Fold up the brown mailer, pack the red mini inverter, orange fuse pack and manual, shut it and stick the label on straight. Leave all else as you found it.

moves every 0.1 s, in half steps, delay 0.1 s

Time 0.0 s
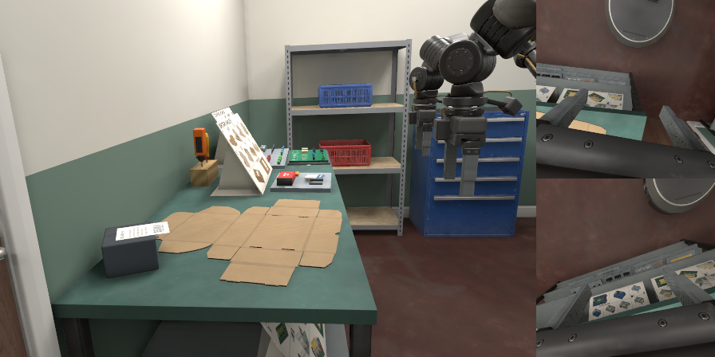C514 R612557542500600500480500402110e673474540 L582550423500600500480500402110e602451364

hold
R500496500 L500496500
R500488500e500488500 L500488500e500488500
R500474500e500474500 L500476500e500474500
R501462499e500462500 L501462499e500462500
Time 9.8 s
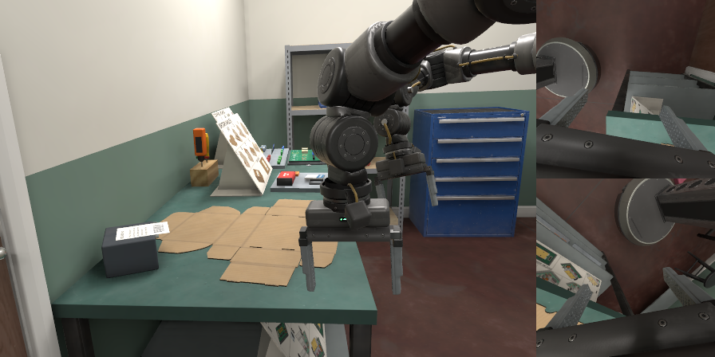C514 R579579476512594470585474454110e610491536 L525575378507600498404508525110e551475335

R473488510525472509500e448442450
R474486514523476509500e460444456
R477486517520480509500e471452464
R481488515517484506500e478464471
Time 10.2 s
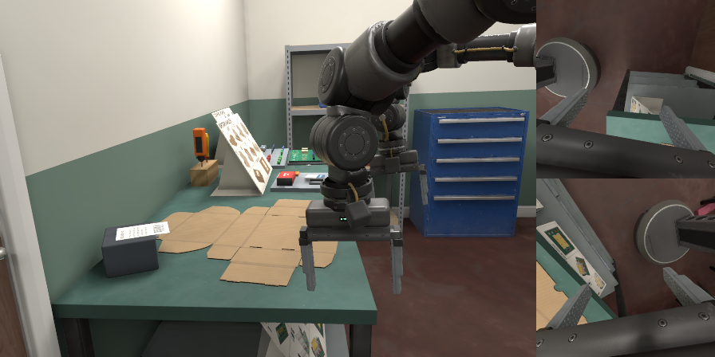C514 R573577478510599489594487468110e601480527 L525575378507600498404508525110e551474335

R486490514513488504500e485472479
R490492510508494503500e490480484
R496496504504498501500
hold
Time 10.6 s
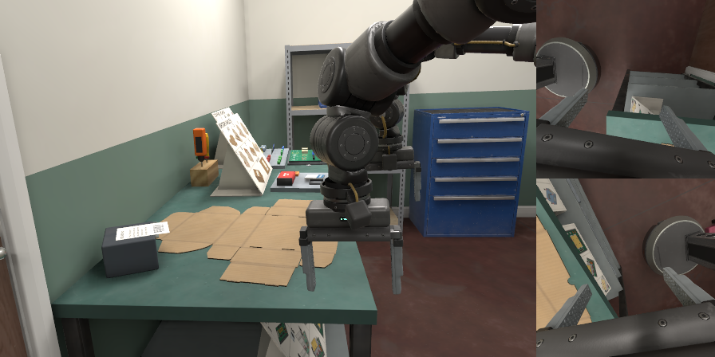C514 R570575481508600498596492475110e598476524 L525575378507600498404508525110e551475335

hold
hold
B500500497
B500500490
B500500478
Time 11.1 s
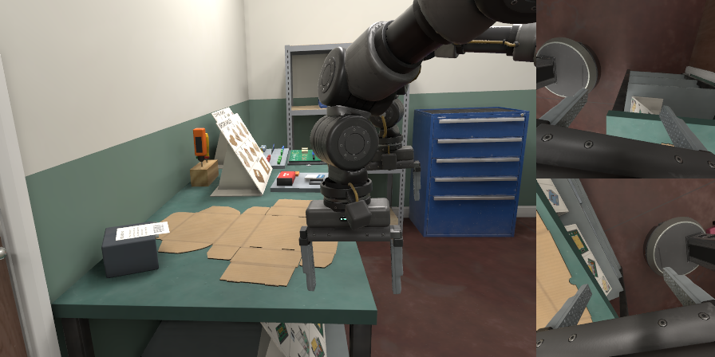C514 R571575482508600498596492474110e600476525 L525575379507600498404508526110e551474337

B500500466
R501500504 L501498504 B500500455
R503500506 L503498506 B500500446
L501500504 B500500437
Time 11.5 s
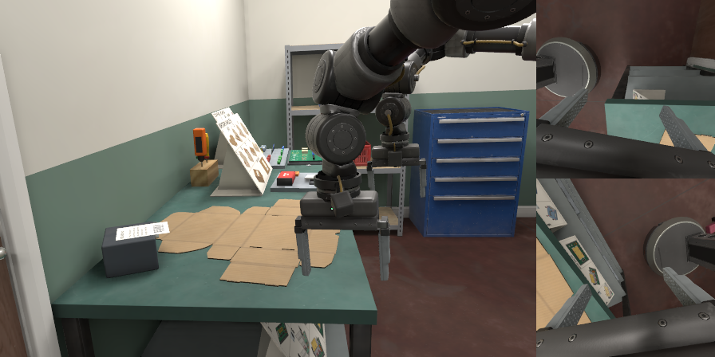C514 R580575492507600497593492464110e616476533 L524575395507600497407508536110e544474352

B500500430
R503500500 B500500427
L501498501 B500500422
B500500420
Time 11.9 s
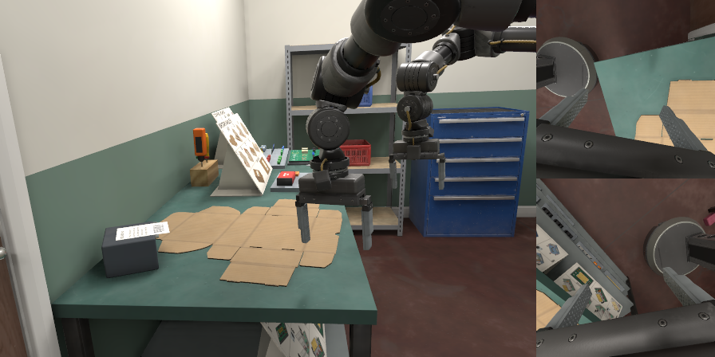C514 R606575512506600495582492443110e647476543 L528575431506600496418508557110e538475382

B500500419
B500500422
B500500425
B500500429
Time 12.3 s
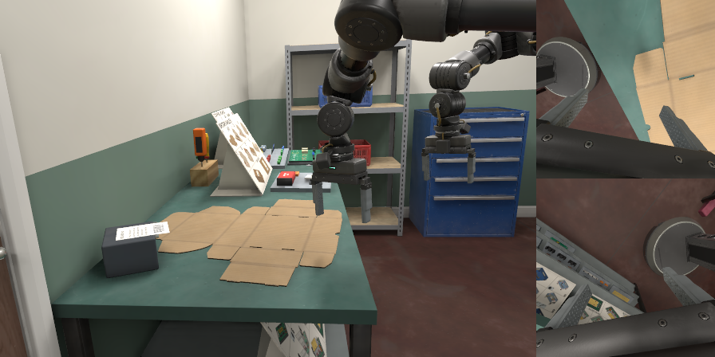C514 R635575525505600494566492426110e682476545 L540575464505600494433508574110e538475414

B500500437
B500500445
L497500497 B500500455
B500500464
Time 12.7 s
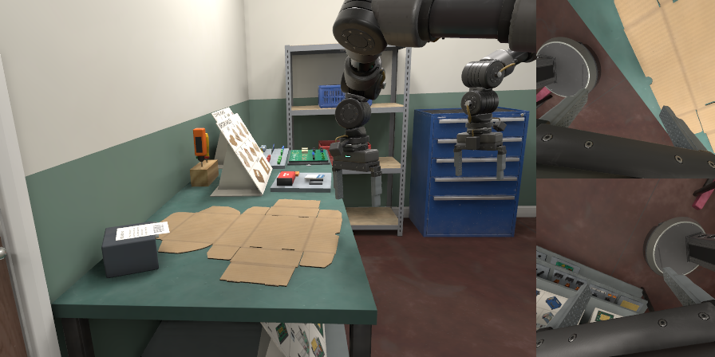C514 R655575530504600493554492417110e706476542 L552575484504600493445508583110e543475437

R496498499 B500500476
L499500496 B500500488
B503500496
L497500497 B510500500
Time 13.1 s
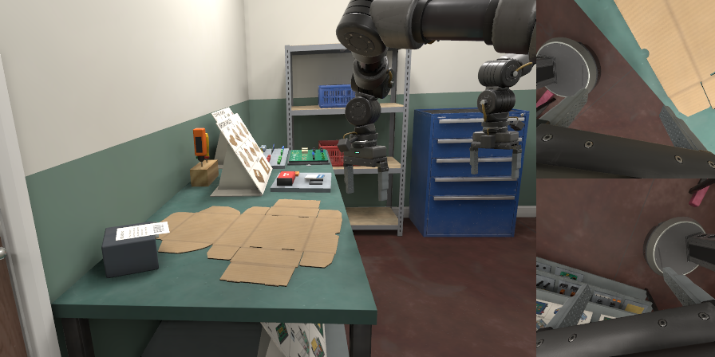C514 R663575531504600493549492413110e713476541 L557575491503600493451507587110e545475443

B521500501
B532500500
R496506507 B542500500
B549500500
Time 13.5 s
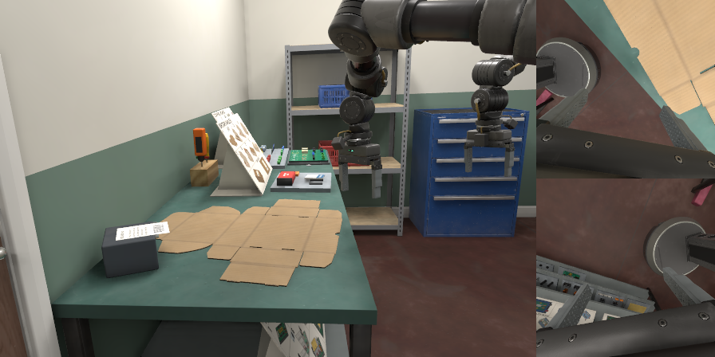C514 R656575541504600493549492413110e706476551 L550575501503600494451507587110e538474453

B556500500
B562500499
B564500499
B565500499
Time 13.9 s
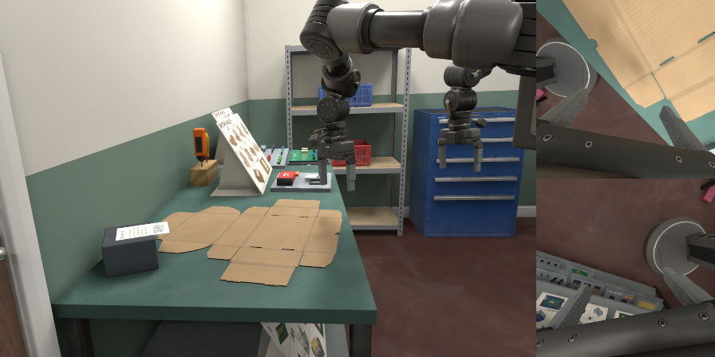C514 R644575560504600493549492413110e692476573 L539575520504600494451507587110e524474475

B565500499
B562500500
B556500500
B551500500
